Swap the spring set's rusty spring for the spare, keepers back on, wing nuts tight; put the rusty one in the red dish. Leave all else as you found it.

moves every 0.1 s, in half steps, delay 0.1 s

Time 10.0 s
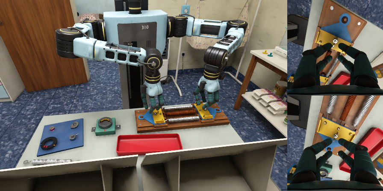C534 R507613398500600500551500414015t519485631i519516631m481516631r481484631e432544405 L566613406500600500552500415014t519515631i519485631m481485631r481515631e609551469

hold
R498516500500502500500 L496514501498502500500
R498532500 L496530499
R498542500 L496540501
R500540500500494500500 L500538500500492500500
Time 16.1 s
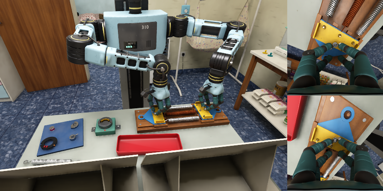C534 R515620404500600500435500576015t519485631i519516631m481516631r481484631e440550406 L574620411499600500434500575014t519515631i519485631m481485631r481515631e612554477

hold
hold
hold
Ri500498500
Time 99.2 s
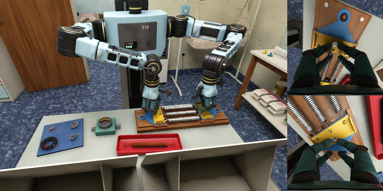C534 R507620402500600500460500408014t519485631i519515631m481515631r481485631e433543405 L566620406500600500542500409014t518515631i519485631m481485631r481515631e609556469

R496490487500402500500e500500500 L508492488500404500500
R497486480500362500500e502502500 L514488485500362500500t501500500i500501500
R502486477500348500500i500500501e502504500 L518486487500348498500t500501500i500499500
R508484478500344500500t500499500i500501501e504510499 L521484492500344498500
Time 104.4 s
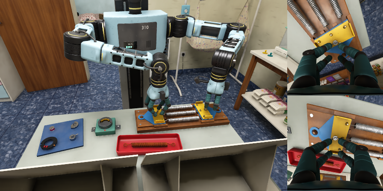C534 R513616396499600500591500542014t518485631i519515631m481515631r481485631e438547406 L575616407500600500529500596013t518515631i519485631m481485631r481515631e611555473

R514508520500340498500e516510501 L495508527500340500500
R508518525500342498500e510516500 L488518524500342500500
R505520517 L491520516500396500500
R498518502500490500500 L496516503500490500500
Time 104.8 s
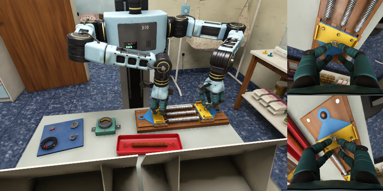C534 R515617399500600500534500594014t518485631i519515631m481515631r481485631e440548406 L574618410500600500452500588013t518515631i519485631m481485631r481515631e612555476

R494510487500580500500 L504510489500580500500
R487504482500634500500e494502499 L505504481500632500500
R483502483500652500500e489498498 L502500477500652500500
R479500485500658500500e487492498 L498498476500656500500e497496484
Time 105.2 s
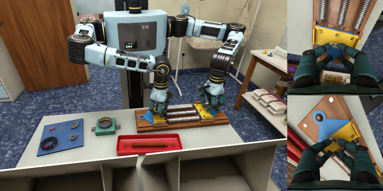C534 R515620398500600500558500582014t518485631i519515631m481515631r481485631e440550406 L575620409500600500477500597014t518515631i519485631m481485631r481515631e611556476

R476500490500658500500i500500501e484494499 L492498477500658500500e492500477
R475500494500658500500e479496497 L488498480500658500500
R473498498500658500500e477496498 L483498483500660500500
R474500504500658500500e482490499 L479500485500658500500
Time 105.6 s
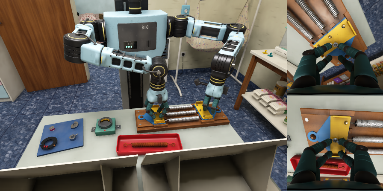C534 R511620396500600500600500507015t518485631i519516631m481515631r481485631e437549405 L574620405500600500561500579015t518515631i519485631m481485631r481515631e610555472

R475500510500658500500 L476500490498658500500
R476500514500658500500 L475498494498658500500i500501499
R481498519500658500500 L474498500500658500500e493498485
R486500523500658500500i500499499 L473498507500658500500e494494487
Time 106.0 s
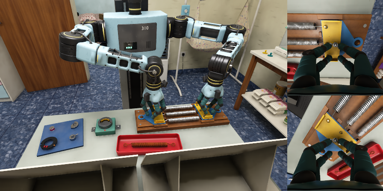C534 R508620397500600500568500427015t518485631i519516632m481515631r481485631e434547405 L570620403500600500600500502014t518515631i519484631m481485631r481515631e609556469

R490500524500658500500 L475498510500658500500t501500500e497492492
R494500525500660500500 L478498516498658500500e500496500
R498498523500632500500i500499499 L482498515498632500500i500501500
R498498514500586500500t501501499 L490498512500584500500
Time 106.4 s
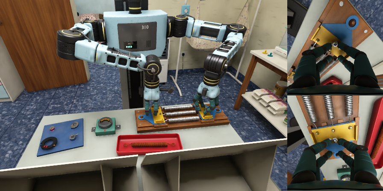C534 R507620401500600500486500401015t518484631i519515631m481515631r481485631e432546405 L567620405500600500564500423014t520515631i519484631m481485631r481515631e609555468

L495498505500540500500t499500500
L496498503i500502500
Ri500499500
hold
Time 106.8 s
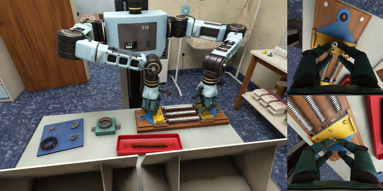C534 R507620402500600500460500408015t519484631i519515631m481515631r481485631e433545405 L566620406500600500542500409015t519515631i519484631m481485631r481515631e609555469

Rt500502500
R498496498500474500500 L500498498500474498500t499500499
R496494490502428500500 L505496491500428498500
R497490482502384500500t499502500e502502500 L510492488500384498500
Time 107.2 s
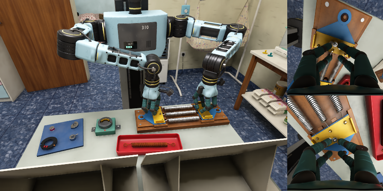C534 R507620402500600500466500406014t519485631i519515631m481515631r481485631e433545405 L566620406500600500548500412014t519515631i519485631m481485631r481515631e609555469

R500488478500356500500t499500500 L516488487500356500500
R504486477500346500500 L521484490500346500500t500500501i500499500
R509484480500342500500t500499500 L521484494500342500500e503496506
R513486484500340500500i500501500 L522486500500342500500e503492506
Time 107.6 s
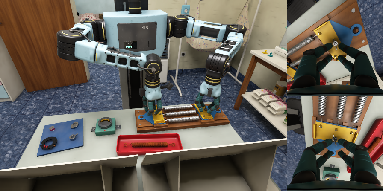C534 R507618398500600500542500409013t518486631i519515631m481515631r481485631e433546405 L569618403500600500596500471013t518515631i519486631m481485631r481515631e609556468

R518488487500340498500 L523488504500342500500
R519494491500340498500e520504501 L520492511500342500500
R521496494500342500500e525504502 L519494515500340500500
R523498502500342500500e525506502 L516498520500340500500
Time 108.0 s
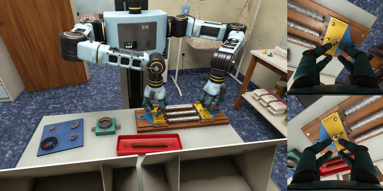C534 R510616396500600500597500477014t518485631i519515631m481515631r481485631e435547405 L573616404500600500582500557014t518515631i519485631m481485631r481515631e610555470

R522500508500342500500e523510502 L510500525500342500500
R520500513500342500500e519508503 L506500525500342500500
R517502517500340500500e519506503 L498502527500342500500
R514508520500340500500e513510502 L494508525500340500500
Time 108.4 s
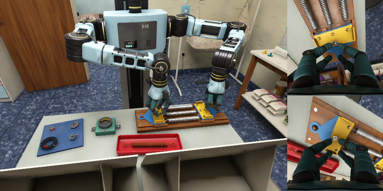C534 R514616397499600500579500562014t518485631i519516631m481515631r481485631e439548406 L575617408500600500507500600014t518515631i519485631m481485631r481515631e611554474

R510516523500342500500e513512502 L488516524500342500500
R503522518 L491520518
R498518502500490498500 L497516505500490500500
R494510489500580498500 L504508489500580500500
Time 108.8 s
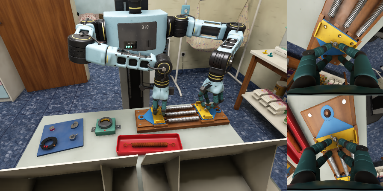C534 R516619400499600500514500599014t518485631i519516631m481515631r481485631e441550406 L574619411500600500436500577014t518515631i519485631m481485631r481515631e612555477

R489504482500634498500e493502497 L505502481500634500500
R483502483500652500500e490496500 L502500477500652500500
R479500485500658500500i500499500e486494498 L498500476500656500500
R476500490500658500500e486492498 L492500477500658500500t501500500
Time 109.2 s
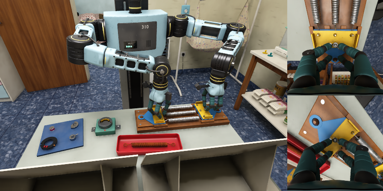C534 R514620397500600500574500567015t518485631i519516631m481515631r481485631e440550406 L575620408500600500499500600015t518515631i519485631m481485631r481515631e611556475

R475498494500658500500 L488498478500658500500e492496475
R473498498500658500500 L483498483500658500500
R472498505500658500500 L479498485498658500500t500499499i500501500
R473500511500658500500 L474500490498658498500
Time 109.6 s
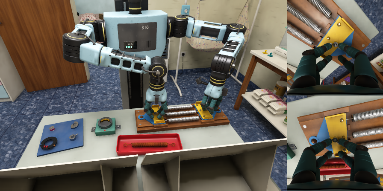C534 R511620396500600500599500485015t518485631i519516631m481515631r481485631e437548405 L573620404500600501577500563015t519516632i519484631m481485631r481515631e610556471

R476500516500658500500i500498500 L473498496498658498500
R481500519500658500500e484498499 L474498500500658498500e493498483
R486500523500658500500e488494500 L475498506500660500500e496494490
R490498524500658500500e496490501 L476498512500660500500t499498500
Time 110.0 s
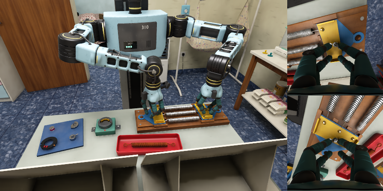C534 R507620398500600500550500413015t518485631i519515631m481515631r481485631e433548405 L569620403500600500598500479015t519516631i519485631m481485631r481515631e609556469

R496498525500660500500 L478498516500658500500
R498498523500632500500 L482498515500630500500
R499500516500584500500t501501500 L490498512500584500500t499499500
R499500508500540500500 Li500502499
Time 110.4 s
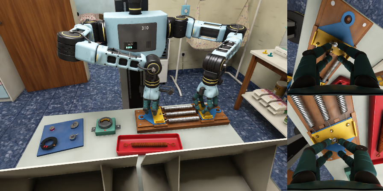C534 R507620402500600500470500405015t518484631i519515631m481515631r481485631e432547405 L566620406500600500551500414014t519515631i519484631m481485631r481515631e609556468

hold
L496498501
L496498501
R496498501500492500500 L498498500500492500500
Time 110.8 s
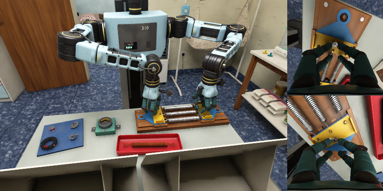C534 R507620402500600500460500408015t519485631i519515631m481515631r481485631e432547405 L566620406500600500542500409013t518515631i519485631m481485631r481515631e609556469

R495496493500450500500 L501496494500452500500e497492492
R495492485502404500500i500498499 L506492489500404500500
R496490478502366500500t499501500 L512488486500366498500
R500486478500350498500t499500500i500500499e502502500 L518486489500350500500t501501500i500499500
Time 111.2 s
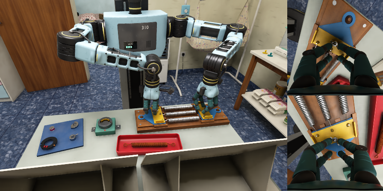C534 R506619401500600501490500400013t519485631i519514631m481515631r481485631e432547405 L567619405500600500568500426012t518514631i519486631m481485631r481515631e609555468

R506484479500344498500i500501500e510498500 L521484492500344500500
R511484480500342498500e512498500 L524484498500342500500
R516488485500342500500e518502501 L523488502500342500500
R518490489500342500500e527504502 L522490508500342500500
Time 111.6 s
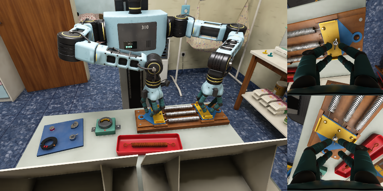C534 R508617397500600501570500429013t518485631i519514631m481515631r481485631e433547405 L570617403500600500600500505014t519515631i519485631m481485631r481515631e609555469

R521496494500340500500e527508502 L518494513500342500500e507502515
R524496498500340500500e525510502 L517496517500342500500
R523496504500340498500e527508502 L514496522502342500500
R520500509500342500500e523510502 L508500525502340500500
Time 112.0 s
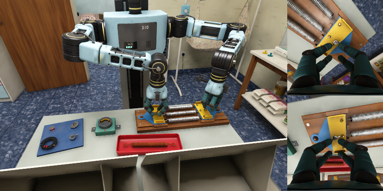C534 R512616396499600501599501511013t518485631i519514631m481515631r481485631e437548405 L574616405500600500559500581014t519515631i519485631m481485631r481515631e610554472

R519502515500342498500e523506502 L502502526500340500500
R516504520500342500500 L496504525500342500500
R512514522500342498500 L492512526500342500500
R506520523500358498500 L488518522500358500500
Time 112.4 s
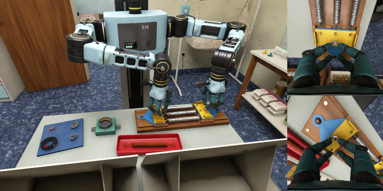C534 R515617398499600500554500584013t518485631i519514631m481515631r481485631e440549406 L574617409500600500473500596014t519515631i519485631m481485631r481515631e611554475

R502520510500440498500e504512499 L494518511500440500500
R495514495498536500500e504504499 L501512496500536500500
R491506483498612500500e500498500 L506506485500612500500
R486502480500646500500e494500499 L505502479500646500500
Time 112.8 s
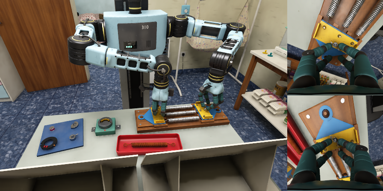C534 R515620399500600500529500596013t518485631i519515631m481515631r481485631e441551406 L574620410500600500449500586014t519515631i519485631m481485631r481515631e612556477

R481500483500656500500e486500498 L500500478500656500500
R477500486500658500500e486496498 L494500477500658500500
R474500492500658500500 L490500477500658498500
R473500496500658500500 L484498480498658498500i500501501e489496471
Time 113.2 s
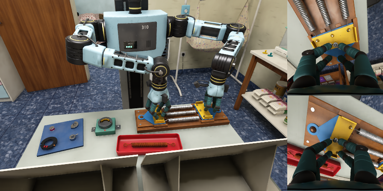C534 R513620396499600500587500549014t518485631i519515631m481515631r481485631e439550406 L575620407499600501521500598015t519515631i519484631m481485631r481515631e611556474

R474500502500658500500 L481498483498658500500t499499500
R475500506500658500500 L478498488500658500500
R476500512500658500500t501500499e482492499 L474500492500658500500
R478500516500658500500 L473500496500658500500e493496483
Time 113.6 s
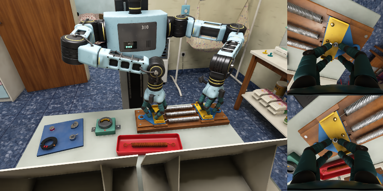C534 R509620396500600500588500453014t518485631i519515631m481515631r481485631e435550405 L572620404500600500594500534015t518516631i519485632m481485631r481515631e609555470

R483498521500658500500 L474498502500658500500
R488498524500658500500i500500501 L475498508498658500500i500500499
R492498526500660500500t500501500 L476498514498658500500
R496498525500650500500 L479498518498650500500
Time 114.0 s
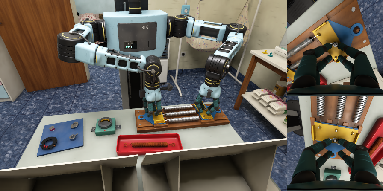C534 R507620399500600500530500405015t519484631i519515631m481515631r481485631e432548405 L568620404500600500591500458014t518515631i519485632m481485631r481515631e608555468

R499500518500610500500 L486498515500610500500
hold
Lt500499499
Rt500502500
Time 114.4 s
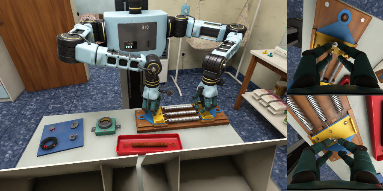C534 R507620402500600500462500408015t519484631i519515632m481515631r481485631e432549405 L566620406500600500543500410014t518515631i519484631m481485631r481515631e609555469

Ri500500499 Li500501500
L496498501
R495496497500474500500 L500498498500474498500
R496494489500430500500e500496500 L503494491500428498500t499500500e496492490
R497490482500384500500e500496500 L510492486500384498500t500500501
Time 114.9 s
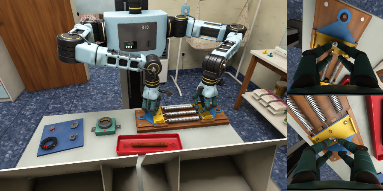C534 R507620402500600500463500407015t519485631i519516631m481515631r481485631e432549405 L566620406500600500544500410014t519515631i519485631m481485631r481515631e609556468

R500488478500358500500e506496501 L516486485500358500500
R505486479500346500500t500499500e508498501 L521486490500346500500e500498500
R509484480500342500500e510502500 L522484496500342500500
R513484484500342500500e516498501 L524484500500342500500
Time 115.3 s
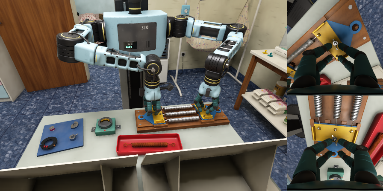C534 R507619399500600500532500405013t519486631i519515631m481515631r481485631e432548405 L568619404500600500592500461013t519515632i519485631m481485631r481515631e609555468

R516490487500342500500e520504501 L521488505500342500500
R519494491500342500500e527504502 L520492511500342500500
R523494494500340500500e527504502 L519494515500342498500
R523498502500340500500e523506502 L516498520500342500500
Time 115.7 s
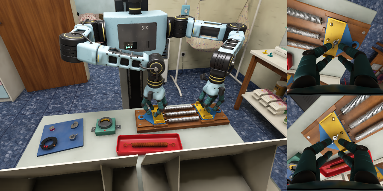C534 R510617396500600500594500466014t519485631i519515631m481515631r481485631e435548405 L572617404500600500588500547013t519515632i519485631m481485631r481515631e610554470

R522498508500340500500e523506502 L510498523500342500500
R518500513500342500500e523506502 L504500526500340500500
R517502517500342498500e518510501 L498502527500340500500
R514508520500342498500e513510502 L495508527500340500500
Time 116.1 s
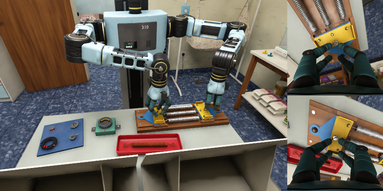C534 R513616397499600500585501553014t519485631i519515631m481515631r481485631e439549406 L575617407500600500518500598013t519515632i519485631m481485631r481515631e611554474

R510518523500342498500e510514500 L488518526500342500500
R503522518500394500500 L491520518500396500500
R498516502500490500500 L498516502500490500500
R494510489500580500500 L504508489500580500500
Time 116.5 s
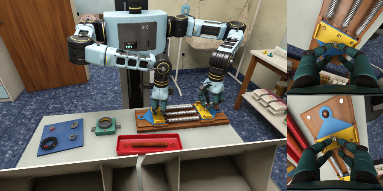C534 R516619400500600500517500599014t519485631i519515631m481515631r481485631e440551406 L574619411500600500438500579013t519515632i519485631m481485631r481515631e612555477

R489504482500634500500e496500499 L505504481500632500500
R483502483500652500500e491496497 L502500477500652500500
R479500485498656500500e486492498 L498500476500656500500
R476500488498658500500e481498497 L492498477500658500500t500500499
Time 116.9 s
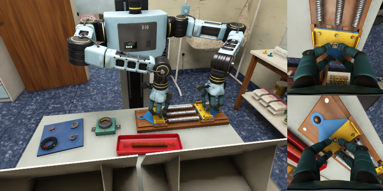C534 R515620397500600500566500575015t519485631i519515631m481515631r481485631e440551406 L575620408499600500488500599014t519515632i519485631m481485631r481515631e611555475

R474498492500658500500e479500497 L486498480500658500500t500500499
R473500498500658500500e475500498 L483498483500660498500
R474500504500658500500t500501500e475498498 L479498485500660498500
R475500510500658500500e475498498 L476498490498658500500
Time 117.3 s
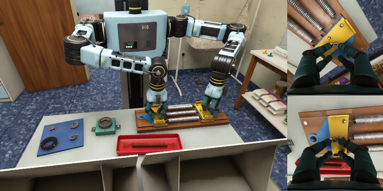C534 R511620396500600500600500496015t519484631i519516631m481515631r481485631e436551405 L573620405500600501570500572014t519515631i519485631m481485631r481515631e610555471

R476498516500658500500i500499501e480496499 L475498494500658500500
R481500519500658500500e480498499 L474498500500658500500
R485500521500658500500e490494500 L474498504500658500500
R490500524500658500500 L475498510500658500500t499499500
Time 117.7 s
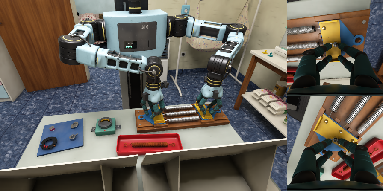C534 R508620397500600500568500427015t519485631i519516631m481515631r481485631e433550405 L570620403500600501600500501014t519515631i519485631m481485631r481515631e609555468

R494498525500660500500 L478498516500658500500
R498498523500632500500i500499499 L482498515500632500500
R498500514500586500500 L488498512500584500500
hold
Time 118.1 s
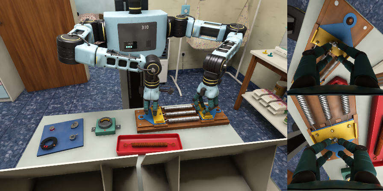C534 R507620402500600500477500403015t519484631i519515632m481515631r481485631e431550405 L566620405500600500557500418014t518515631i519485631m481485631r481515631e609555468

Rt500502499
hold
hold
R497496494500452500500e502494500 L501496494498452500500e499492496
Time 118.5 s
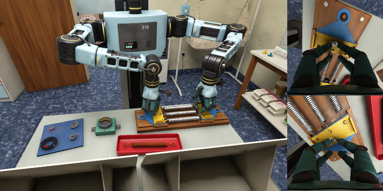C534 R507620402500600500460500408014t519485631i519515631m481515631r481485631e431550405 L566620406500600500542500409014t518515631i519485631m481485631r481515631e609555468

R496492487500402500500 L508494488498404500500
R499488480500362500500 L514490485500364500500
R502486477500348500500t500499500e502498500 L518486487500348500500
R506484479500344500500i500501500e510496500 L521484492500344500500e497490494
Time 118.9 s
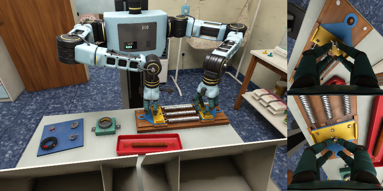C534 R506619400500600500500500400012t519486631i519514631m481515631r481485631e431549405 L567620404500600500574500433014t518515631i519485631m481485631r481515631e609555468

R511484480500342500500e514494500 L524484498500342500500e503498506
R515488483500340500500e518500501 L523488504500342500500e506504513
R518490487500340500500e520504501 L522490508500340500500t501500500
R521494494500340500500e523506502 L520494513500342500500
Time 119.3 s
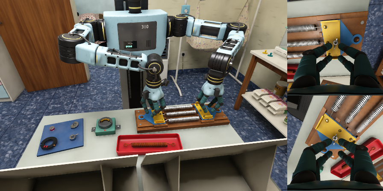C534 R508617397500600500578501437014t519485631i519515631m481515631r481485631e433549405 L571617403500600500599500516014t518515631i519485631m481485631r481515631e609554469

R522496498500342500500e525504502 L517496517500342500500e504496510
R523500506500342500500e525504502 L512498522500342500500e507508519
R522498510500342498500e523504502 L508498525500342500500e508506521
R519502515500342500500e521504503 L502500526500340500500
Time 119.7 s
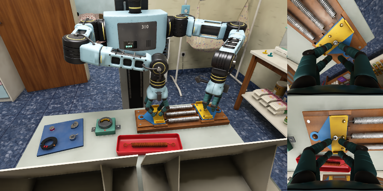C534 R512617396499600500598501521015t519485631i519515631m481515631r481485631e437549405 L574617405500600500550500587014t519515631i519485631m481485631r481515631e610553472

R516506520500342500500e514508502 L496504527500342500500
R510514523500340500500e514510502 L490514526500340500500
R506520523500356500500e510510500 L488520522500358500500
R502518510500438500500 L493518509500438500500
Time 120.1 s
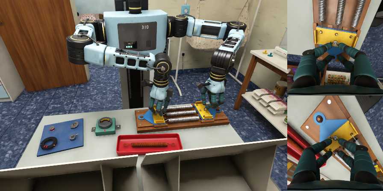C534 R515617398499600500544500590015t519485631i519515631m481515631r481485631e440550406 L574618410500600500463500593014t519515631i519485631m481485631r481515631e612554476

R497512494500534500500 L502512498500532500500
R491506483500608500500 L506504485500606500500
R487502482500640498500e491500497 L505502481500638500500
R483500483500650498500 L500500478500648500500
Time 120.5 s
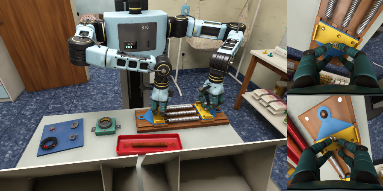C534 R515620399499600500537500593015t519485631i519515631m481515631r481485631e441552406 L574620410500600500456500590014t519515631i519485631m481485631r481515631e612555476

R479500485500652500500i500499500 L496500478500650500500e492500477
R476500490500652500500 L490498479500652500500t499500500e489496471
R475500496500652500500 L486498480500652500500e489496471
R474500500500652500500t500500501 L483498483500652498500e489498473
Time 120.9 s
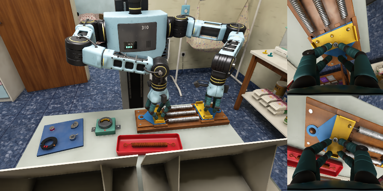C534 R513620396500600500594500533015t519485631i519516631m481515631r481485631e438551405 L574620406500600501537500593014t519515631i519485631m481485631r481515631e610555473

R475500506500652500500 L480498487498650498500e490498475
R475498510500652500500t500501501i500499500 L478498490498650500500
R478500514500652500500 L477498494500650500500
R483500519500652500500 L476500500500652500500
